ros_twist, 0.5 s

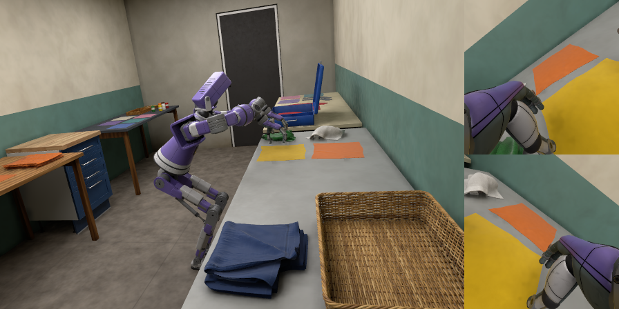R 595 -125 110, 6 1 -100, 100 3 6, 62, tips 15 8 124, 21 86 125, 4 86 125, -13 86 122. L 587 114 111, 6 0 -100, -100 -3 -6, 60, tips 15 -11 125, 21 -86 126, 4 -86 125, -13 -87 122. Base. Camera 798 -1996 608, -24 93 -28, 97 21 -12

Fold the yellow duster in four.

right_twist: {linear: {x: 0.023, y: -0.013, z: -0.108}, angular: {x: -0.01, y: 0.11, z: 0.01}}
right_gripper: {position: 0.060}
right_thumb: {thumb_x: 0.000, thumb_y: 0.003, thumb_z: 0.000}
right_index: {index_x: 0.000, index_y: 0.000, index_z: 0.000}
right_middle: {middle_x: 0.000, middle_y: 0.000, middle_z: 0.000}
right_ring: {ring_x: 0.000, ring_y: 0.000, ring_z: 0.000}
left_twist: {linear: {x: 0.021, y: 0.002, z: -0.107}, angular: {x: 0.00, y: 0.10, z: 0.01}}
left_gripper: {position: 0.060}
left_thumb: {thumb_x: 0.000, thumb_y: 0.009, thumb_z: 0.000}
left_index: {index_x: -0.001, index_y: -0.004, index_z: 0.000}
left_middle: {middle_x: 0.000, middle_y: -0.002, middle_z: 0.000}
left_ring: {ring_x: 0.000, ring_y: 0.002, ring_z: 0.000}
cmd_vel: {linear: {x: 0.000, y: 0.000}, angular: {z: 0.000}}
